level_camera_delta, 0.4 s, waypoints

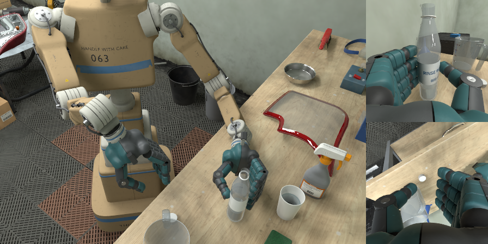R -97 779 591, 43 90 -9, 81 -34 48, 47, tips 0 -38 181, 43 34 184, 14 34 184, -14 34 184, -43 34 184. L 177 822 565, -12 -1 -99, -99 -1 12, 47, tips 0 41 179, 43 -32 183, 14 -32 183, -14 -32 183, -43 -32 183. Camera 928, 0 68 73, 100 0 0

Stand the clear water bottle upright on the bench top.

R500500500500500500501t500500500i500500500m500500500r500500500l500500500 L500504500500500500486t500474492i500513497m500513497r500513497l500513497
